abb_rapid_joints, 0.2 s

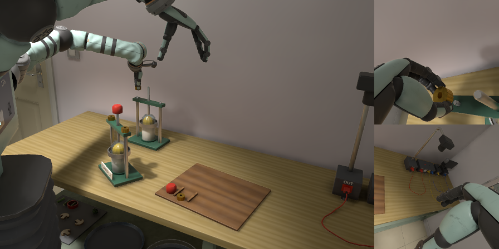R joints 128 56 -92 86 -109 92 -150, 508 -109 559, 0 0 -100, 100 0 0, 81, tips 13 -10 103, 18 89 104, 3 90 105. L joints 63 88 -73 76 93 -98 128, 444 635 264, 0 0 -100, 0 -100 0, 21, tips 14 -23 104, 20 -56 105, 5 -56 105. Torso joints 389. Base. Camera 368 -883 723, 18 90 -39, 98 -18 4
T_ROB_R: MoveAbsJ [128.3,55.8,-92.0,86.3,-109.1,92.5,-150.3], vmax, fine, tool0;
T_ROB_R: g_MoveTo 80.6;
T_ROB_R: Set_thumb [12.6,-10.3,103.3];
T_ROB_R: Set_index [17.8,89.0,104.3];
T_ROB_R: Set_middle [3.4,89.6,105.3];
T_ROB_L: MoveAbsJ [63.4,88.3,-73.0,76.5,93.4,-98.1,128.3], vmax, fine, tool0;
T_ROB_L: g_MoveTo 20.6;
T_ROB_L: Set_thumb [13.8,-22.5,104.1];
T_ROB_L: Set_index [20.0,-55.6,105.4];
T_ROB_L: Set_middle [5.1,-55.9,104.9];
Set_torso [389.2];
Set_base [0.0,0.0,0.0];

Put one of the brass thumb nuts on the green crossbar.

T_ROB_R: MoveAbsJ [128.2,55.7,-92.0,86.2,-109.1,92.5,-150.3], vmax, fine, tool0;
T_ROB_L: MoveAbsJ [62.8,88.0,-73.1,76.3,92.9,-97.2,128.2], vmax, fine, tool0;
T_ROB_L: g_MoveTo 5.8;
T_ROB_L: Set_thumb [14.8,-32.7,101.3];
T_ROB_L: Set_index [19.2,-50.1,103.2];
T_ROB_L: Set_middle [5.0,-50.7,103.1];
